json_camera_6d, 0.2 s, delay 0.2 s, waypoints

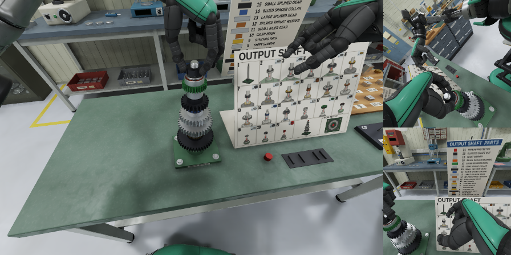R 203 -134 286, -59 48 65, 10 -75 65, 32, tips 16 15 125, 15 79 126, 6 44 74, -10 40 66, -21 39 60. L 4 -121 284, 2 66 75, -98 -13 14, 25, tips 17 -28 124, 24 -67 125, 6 -68 125, -10 -40 61, -21 -39 55. Base. Camera 431, -3 -66 -75
{"right": {"position": [0.203, -0.134, 0.286], "rotation": [-0.802, -0.452, -0.392, 0.104, -0.751, 0.653], "gripper": 0.032, "thumb": [0.016, 0.015, 0.125], "index": [0.015, 0.079, 0.126], "middle": [0.006, 0.044, 0.074], "ring": [-0.010, 0.040, 0.066], "little": [-0.021, 0.039, 0.060]}, "left": {"position": [0.004, -0.121, 0.284], "rotation": [-0.194, 0.737, -0.648, -0.981, -0.132, 0.144], "gripper": 0.025, "thumb": [0.017, -0.028, 0.124], "index": [0.024, -0.067, 0.125], "middle": [0.006, -0.068, 0.125], "ring": [-0.010, -0.040, 0.061], "little": [-0.021, -0.039, 0.055]}, "base": [0.000, 0.000, 0.000]}

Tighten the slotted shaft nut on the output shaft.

{"right": {"position": [0.204, -0.134, 0.286], "rotation": [-0.804, -0.449, -0.390, 0.102, -0.750, 0.653], "gripper": 0.032, "thumb": [0.016, 0.014, 0.124], "index": [0.015, 0.079, 0.126], "middle": [0.006, 0.044, 0.074], "ring": [-0.010, 0.040, 0.066], "little": [-0.022, 0.040, 0.059]}, "left": {"position": [0.005, -0.122, 0.285], "rotation": [-0.120, 0.745, -0.657, -0.993, -0.075, 0.096], "gripper": 0.030, "thumb": [0.017, -0.025, 0.123], "index": [0.025, -0.069, 0.125], "middle": [0.005, -0.070, 0.125], "ring": [-0.010, -0.040, 0.063], "little": [-0.021, -0.039, 0.056]}, "base": [0.000, 0.000, -0.001]}
